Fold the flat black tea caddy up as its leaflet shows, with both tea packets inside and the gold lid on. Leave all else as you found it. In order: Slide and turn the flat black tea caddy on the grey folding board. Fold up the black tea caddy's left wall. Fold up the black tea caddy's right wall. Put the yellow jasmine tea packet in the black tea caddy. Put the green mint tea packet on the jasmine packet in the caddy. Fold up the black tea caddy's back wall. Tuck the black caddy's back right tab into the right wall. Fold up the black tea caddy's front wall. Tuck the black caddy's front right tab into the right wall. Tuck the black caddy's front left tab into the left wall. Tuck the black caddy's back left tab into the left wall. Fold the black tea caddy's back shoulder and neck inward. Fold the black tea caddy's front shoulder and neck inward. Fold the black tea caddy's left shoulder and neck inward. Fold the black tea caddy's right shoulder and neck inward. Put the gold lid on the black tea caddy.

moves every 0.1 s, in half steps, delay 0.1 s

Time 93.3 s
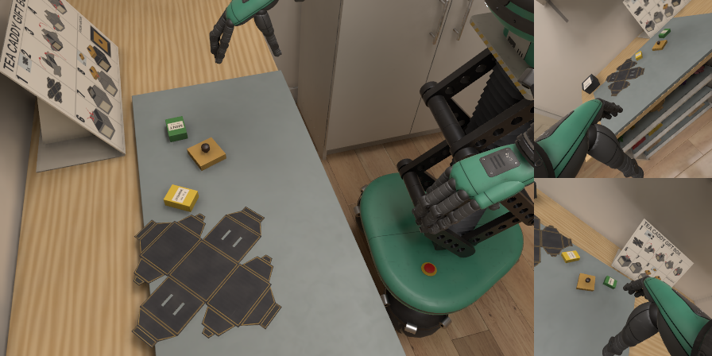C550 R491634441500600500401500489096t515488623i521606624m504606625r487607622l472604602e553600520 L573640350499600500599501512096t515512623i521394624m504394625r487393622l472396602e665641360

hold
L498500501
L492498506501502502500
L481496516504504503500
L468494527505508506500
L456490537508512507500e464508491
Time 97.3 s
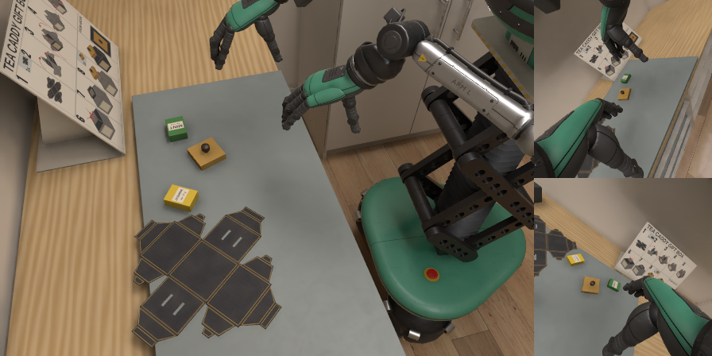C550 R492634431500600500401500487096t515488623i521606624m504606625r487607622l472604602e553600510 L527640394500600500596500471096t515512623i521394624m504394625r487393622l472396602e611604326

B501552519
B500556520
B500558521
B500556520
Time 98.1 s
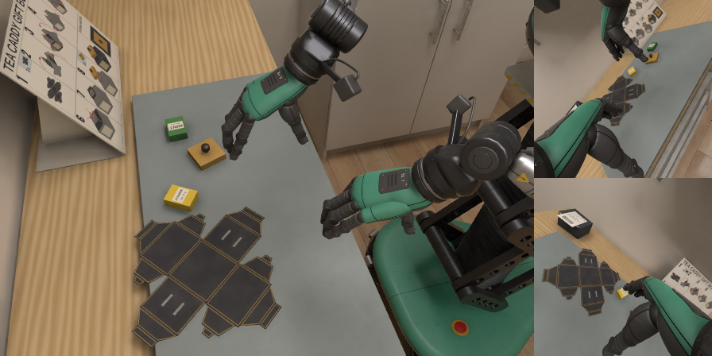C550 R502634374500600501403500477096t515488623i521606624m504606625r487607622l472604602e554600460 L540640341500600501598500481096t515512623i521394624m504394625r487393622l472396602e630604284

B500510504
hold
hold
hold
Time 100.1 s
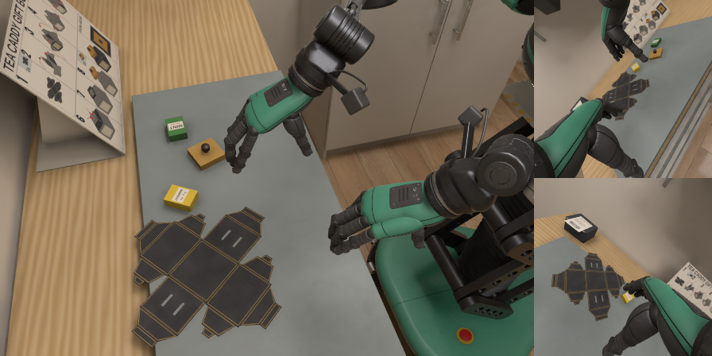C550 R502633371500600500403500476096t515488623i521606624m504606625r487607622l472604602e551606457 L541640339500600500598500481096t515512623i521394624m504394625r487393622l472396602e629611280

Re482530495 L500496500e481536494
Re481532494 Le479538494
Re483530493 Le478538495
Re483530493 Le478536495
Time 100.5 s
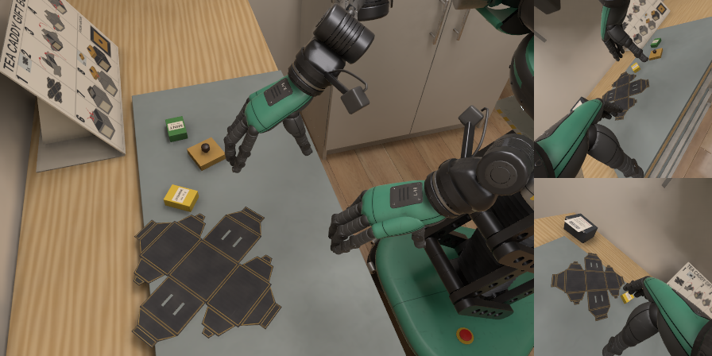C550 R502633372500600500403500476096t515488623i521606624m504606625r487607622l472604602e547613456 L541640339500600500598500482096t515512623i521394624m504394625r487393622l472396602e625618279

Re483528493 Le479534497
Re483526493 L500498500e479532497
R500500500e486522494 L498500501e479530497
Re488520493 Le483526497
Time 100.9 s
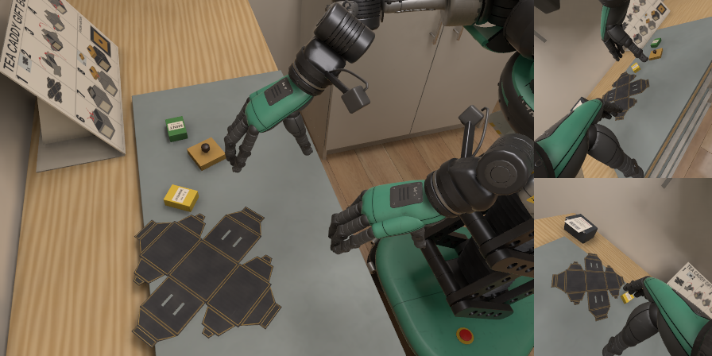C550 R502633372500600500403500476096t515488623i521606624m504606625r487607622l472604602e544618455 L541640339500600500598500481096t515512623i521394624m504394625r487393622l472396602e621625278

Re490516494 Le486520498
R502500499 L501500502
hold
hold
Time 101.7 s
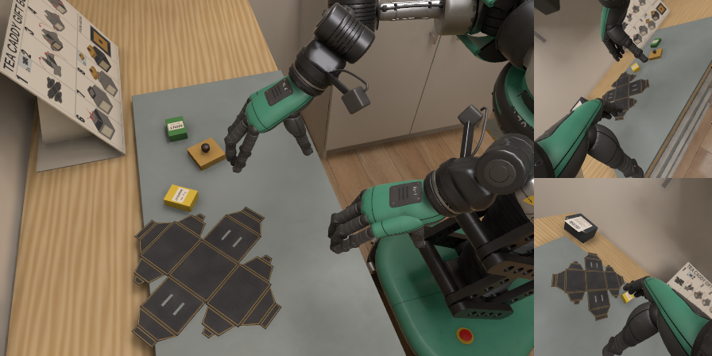C550 R502633372500600500403500476096t515488623i521606624m504606625r487607622l472604602e543620454 L541640339500600500598500481096t515512623i521394624m504394625r487393622l472396602e619627278

R482530500502478499500t500505501i500495501m500495500r500495500l500497502 L456514501t500495501i500505501m500505500r500505500l500503502
R464558500503456496500t500510501i500490501m500489500r500489500l500492504 L411528505501500497500t500490501i500510501m500511500r500511500l500508504
R452578501502444495500t500511501i500488501m500488500r500488500l500491504 L383538510500500496500t500489501i500512501m500512500r500512500l500509504
R449576500502444495500t500512500i500488500m500488500r500488500l501492504 L381536511498500496500t500488500i500512500m500512500r500512500l501508504
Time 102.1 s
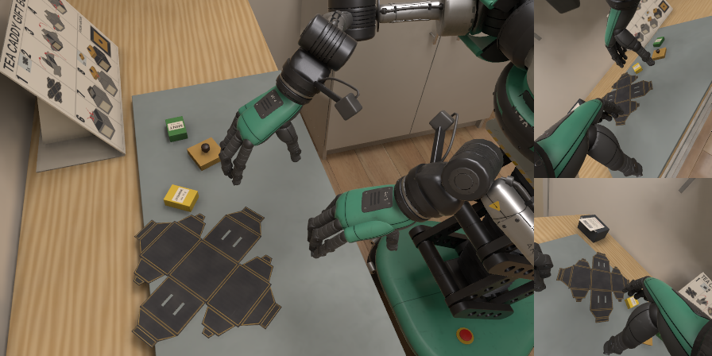C550 R497643371502600502412503453084t515497624i521596626m504597625r488597622l472597606e543625457 L527644340502600500598498481084t515503624i521404626m504404625r488403622l472403606e608630283

R453576500503444496500t500512500i500489500m500488500r500488500l501494503 L385536510499500498500t500488500i500511500m500512500r500512500l501506503
R457572499501446497500t500512500i500489500m500488500r500488500l500491503 L388534508499500498500t500488500i500511500m500512500r500512500l500509503
R462564499501450497500t500512500i500489500m500488500r500488500l500490502 L388534508t500488500i500511500m500512500r500512500l500510502
R464554500500458500500t500506500i500498500m500499500r500495500l500492500 L385534510499500498500t500491500i500504500m500501500r500505500l500508500
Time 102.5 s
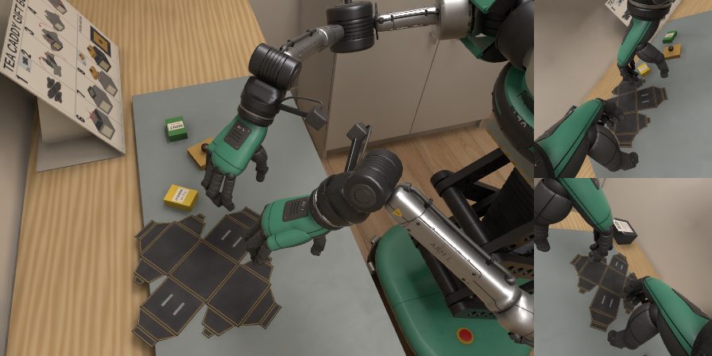C550 R488657371504600505435506424056t515511624i521582626m504582625r488582622l473585610e544631456 L504651342505600500598495481056t515489624i521418626m504418625r488418622l473415610e593632295

R473540500500470500500t501517498i500493499m500497499r500496500l500495499 L385536510t499500500m500501500l500498499
R483528502500480500500t500501500i500497500m500497500l499503498 L387536510t500498500i500502500m500503500r500502500l500499498
R494514501500490500500t500506500i500494500l499500499 L402530508498498501500t501489498i500508499m500506499l500503499
R498506501500496500500t499495500i500501500l500499500 L419524506t500499500i500502500m500502500l500500499
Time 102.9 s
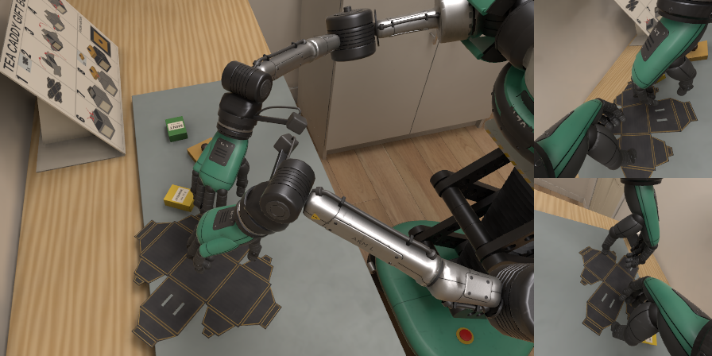C550 R484663371503600506449507414043t515519624i521576625m504578625r488578622l472583609e544633454 L481658343507600500598493481046t515483624i521423625m504422625r488421622l473417609e579629312

Rt500497500i500501500 L440516505498500501500t500494500i500504500m500502500l499503500
L459512502t500505501i500498501m500500501
L476506501i500499500
hold
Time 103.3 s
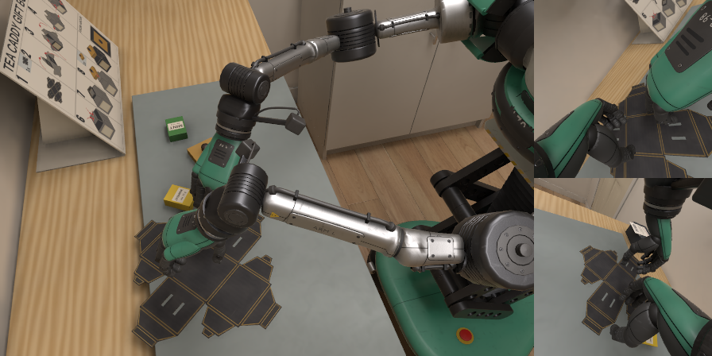C550 R484664371503600506449507414046t515517624i521577625m504577625r488578622l473580610e544633453 L472661344507600499598493481044t515482624i521424626m504423626r488422622l472420609e574624324

L496500500
hold
hold
hold
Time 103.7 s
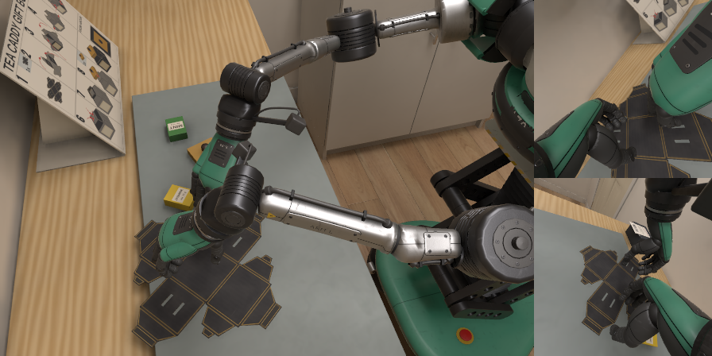C550 R484664371503600506449507414046t515517624i521577625m504577625r488578622l473580610e544633453 L471661344507600499598493481046t515484625i521423625m504423626r488422622l472420609e573624325

R504534500 L498538501e500518496
R507566501 L496574502e500532500
R505572502 L498580501
R498542501 L498548501
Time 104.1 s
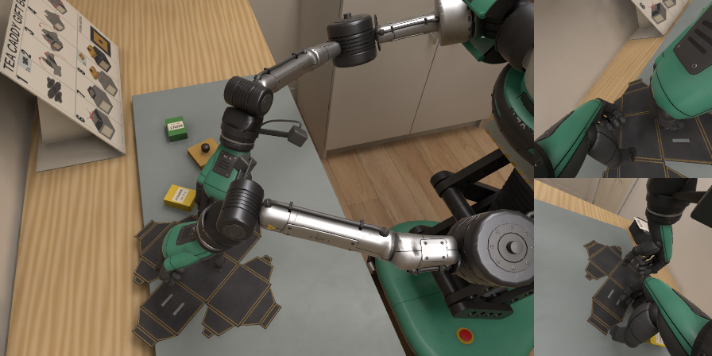C550 R484673371503600506449507414046t515517624i521577625m504577625r488578622l473580610e545638455 L470672344507600499598493481046t515484625i521423625m504423626r488422622l472420609e574629325

R502522499 L501522502
R503510501 L503510501
hold
R500510500 L499508498
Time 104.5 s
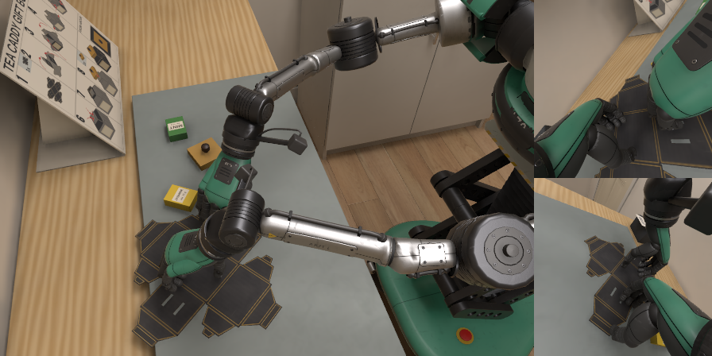C550 R485675371503600505449506414046t515517624i521577625m504577625r488578622l473580610e546639455 L471675345506600499598494481046t515484625i521423625m504423625r488422622l472420609e574630325

Lm500499500
Rm500501500 Li500499500
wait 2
R501510502m500501500 L502510499m500498500
R506510508504496498500i501501500 L510510502499502498500
R514510515504494498500 L522510505499504498500
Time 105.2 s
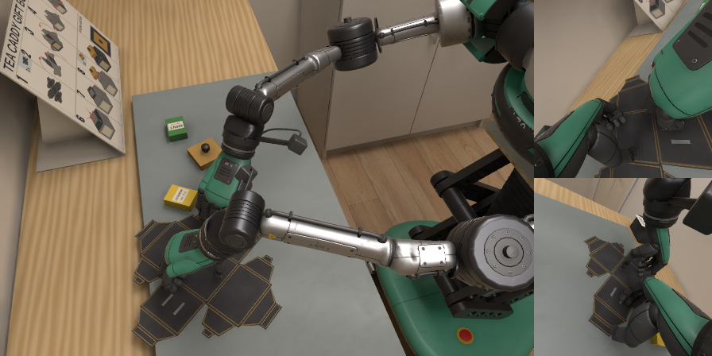C550 R485675371502600505449506414046t515517624i521577625m504577625r488578622l473580610e546639456 L471675345505600499598495481046t515484625i521423625m504423625r488422622l472420609e574631323

R526510525503492496500i501500500 L537510511500508496500i501500501
R534510533501492497500i501498501 L549510514500510496500
R535510536504490498500 L555510518500510496500m500501501
R535510536504490498500i500495501 L558510518498510496500i501505500m500501500
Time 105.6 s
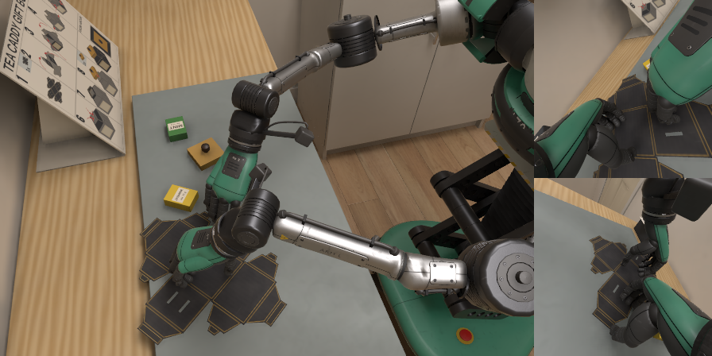C550 R490675376502600504453505412049t515516624i522582626m504578625r488578622l473580610e547642464 L478675347505600499597495476049t515484625i521418626m504422625r488422622l472420609e580636314

R535510534503488496500 L558508518499510494500i501507500
R535510534503488496500i500493500 L556508519499512494500i500507500
R535510534505488497500i500492499 L556508519500512496500i500507499
R535508534505490497500i500492499 L556508519498512496500i500506499
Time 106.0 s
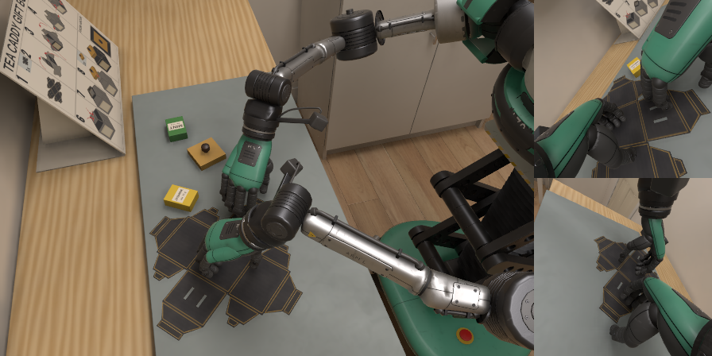C550 R496675382501600504460505408048t515516624i521580626m504578625r488578622l473580610e549643472 L489675351505600499595495469047t515484625i521421626m504423625r488422622l472420609e585640306

R536508533505490497500i500493499 L557508517498510496500
R534508533504490498500 L555506518500510496500
R534508533503488496500 L556506519500512496500
R533508531503488496500 L556506519498512496500
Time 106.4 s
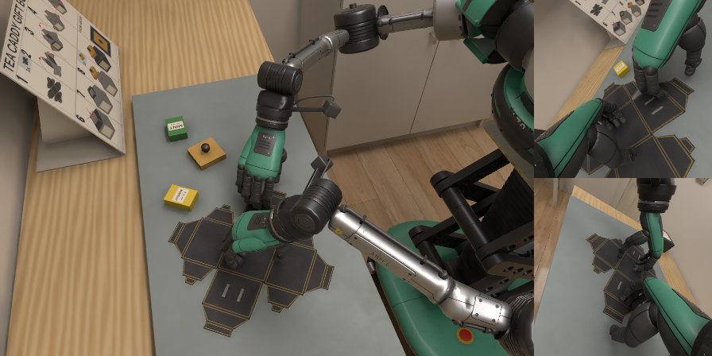C550 R503675389501600505467505406046t515516624i521576625m504578625r488578622l473580610e552644479 L500675354505600498593495463045t515484625i521425625m504423625r488422622l472420609e591643301

R535508530504488498500 L556508519498512496500
R534508528504490498500i500498500 L556508519500510496500i500501501
R534508528504490498500i500499500 L557508521500510496500
R534508528501490497500 L557508521498512496500i500500501
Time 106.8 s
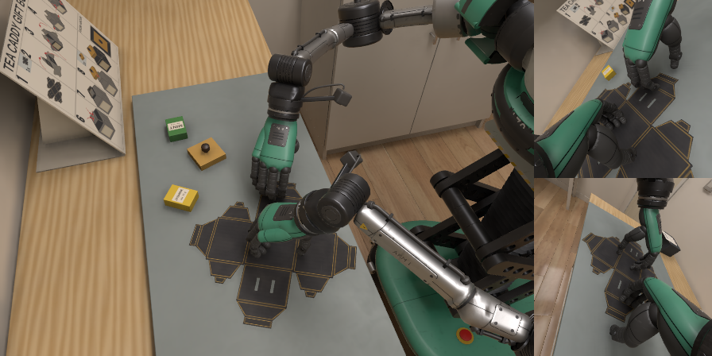C550 R509675394501600506474506404045t515516624i521574625m504578625r488578622l473580610e555644486 L511675358504600498590495456046t515484625i521424625m504423625r488422622l472420609e596645297

R534508528501488497500 L557508521498512496500i501501500
R534508528504488498500i500501500 L557508521498510496500
R533508526504490498500m500499501 L558508523500510496500i501502499
R535508525504490498500i500501500m500498501 L557508521497512495500
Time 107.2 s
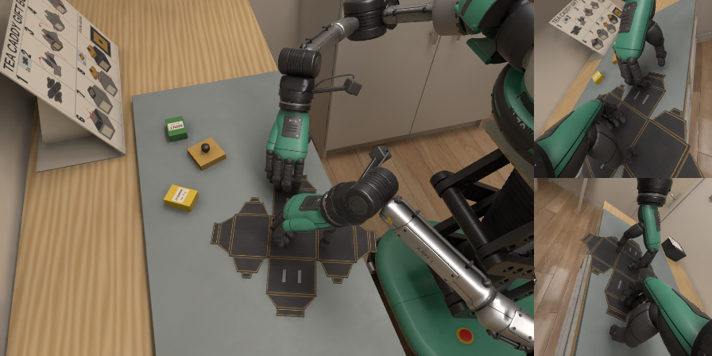C550 R516675399500600506481506402046t515516624i521576625m504579625r488578622l473580610e559644492 L521675363504600497587495450046t515484625i521423626m504423625r488422622l472420609e600646294

R535508525503490496500 L558508523497512495500
R534508524503490496500i500501501 L555506522498512496500
R528508520504490498500 L546508517
R520508515i500501500m501497501 L535508512498506496500
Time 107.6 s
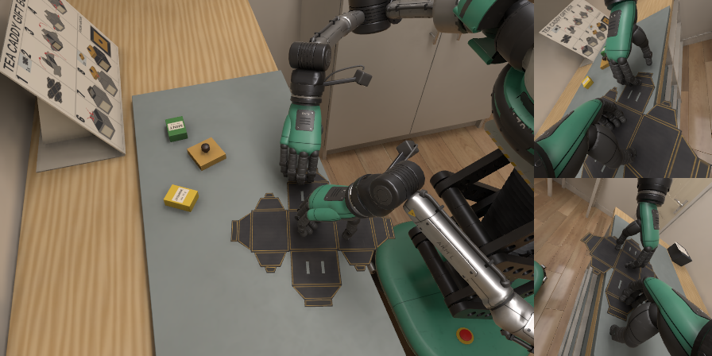C550 R522675403500600506488506401046t515516624i521576626m504578625r488578622l473580610e562643497 L532675367504600497582495444046t515484625i521423625m504423625r488422622l472420609e603647292

R512510510503496496500 L521508506498504496500
R505510506
Ri501501500
hold
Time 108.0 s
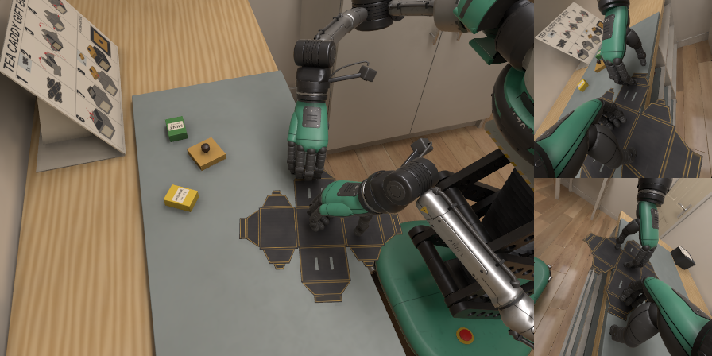C550 R524675405500600506490506401045t515516624i521577625m504575625r488578622l473580610e563643498 L536675368504600497581495442046t515484625i521423625m504423625r488422622l472420609e604647291

Rm500501500 Li500501501
hold
R502508504m499501501 L503508501
R500508509m499502501 L507508510i500500501
R499508516i501499500 L513508518
R497508526 L522510532498502496500i501499500
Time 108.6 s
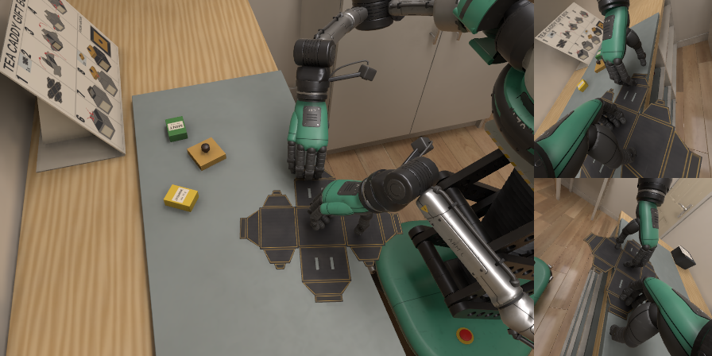C550 R524675406500600506490506401047t515516624i521579625m504577625r488578622l473580610e564643499 L536675369504600497582495442045t515484625i520425626m504423625r488422622l472420609e604648292

R498508532 L526510539
R497508530 L525510537i502498500
R498508523i499498500 L518508529i502497501
Ri499498500 L511508514i502496501
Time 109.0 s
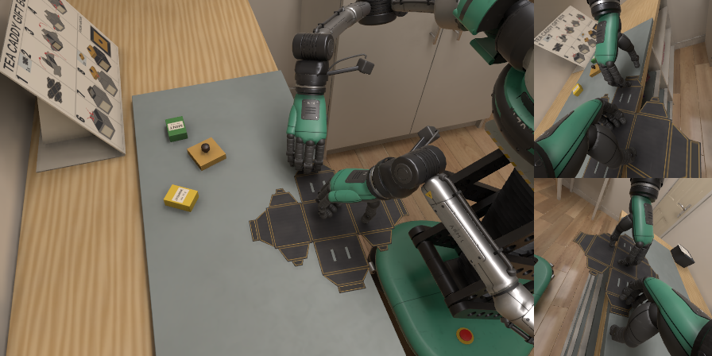C550 R524675411500600506490506401047t515516624i522577625m504579625r488578622l473580610e566641502 L541675376505600497581494442045t515484625i521425625m504423625r488422622l472420609e602649294

hold
Rm500499500 Li501496500
Li501496500
L501508502
R500498504503500501500m501499500e503498496 L502500504i500496501e503498505
R500484504e506492495 L502486504497502499500i500495501e507490510
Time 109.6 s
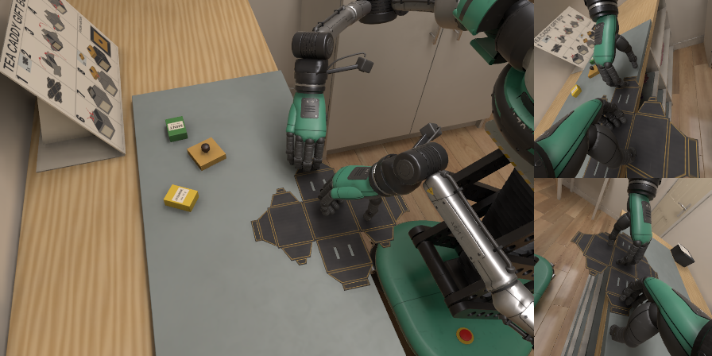C550 R524675411501600506490506401046t515516624i521577625m504578625r488578622l473580610e567641502 L541675377505600497581494442046t515484625i522424625m504423625r488422622l472420609e601649294

R499466503e509478491 L501466502e513476514
R500450500i500501500e510466488 L502450499i500501500e515462513
R502442499e510460488 L504442498i499503499e515454513
R502444499e510460488 L503444501500500500500e512454512
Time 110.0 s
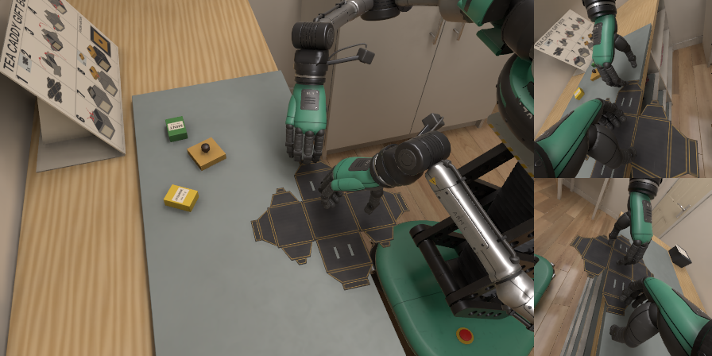C550 R524667412500600507490507401046t515516624i521577625m505577625r488578622l473580610e568635500 L541667377505600496581494441048t515484625i522420626m504423625r488422622l472420609e604642297

R500452500500500500500e511460490 L500452500e514456511
R498454501e510460493 L498454501e513456509
R500458500e510460493 L500458500e513458509
R502460499e510462493 L500458500e513458509
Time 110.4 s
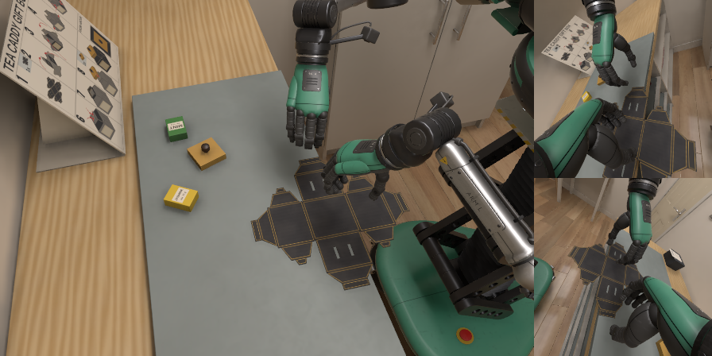C550 R524657412500600506490506401046t515516624i521577625m505577625r488578622l473580610e570627498 L541656377505600496581494441046t515484625i521423625m504423625r488422622l472420609e606633299

R502458499e509460491 L500458500e513456509
R500456500e509460491 L500456500e512456507
R500456500e507460492 L502458499e511458508
R500462500e507464492 L502462499e511462508
